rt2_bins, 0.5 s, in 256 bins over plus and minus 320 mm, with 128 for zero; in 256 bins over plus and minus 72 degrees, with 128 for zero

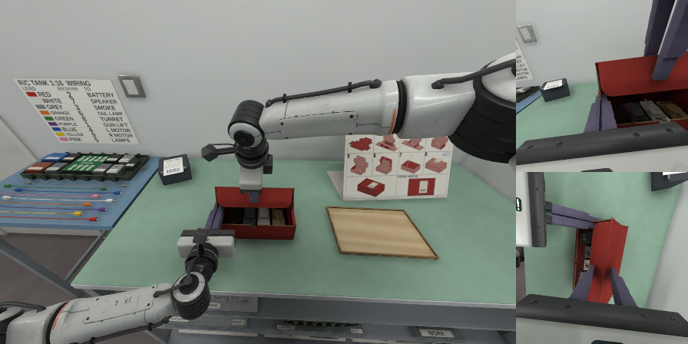R 540 30 162, 34 0 -94, 94 0 34, 38. L 537 140 97, 99 3 -17, 3 -100 2, 2. Base. Head 2 38. Camera 156 3 532, 79 3 -61, 4 -100 0

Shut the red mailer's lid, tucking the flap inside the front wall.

0 130 128 128 128 127 130 181 118 128 130 129 127 128 229 128 128 128 128 128
